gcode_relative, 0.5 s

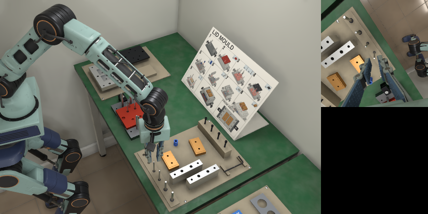R 465 -344 104, 0 0 -100, -99 16 1, 20. Base. Camera 267 -964 1059, 23 64 -73, 95 -32 1

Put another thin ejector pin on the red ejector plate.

G91 G1 X0.4 Y-0.6 Z-10.1
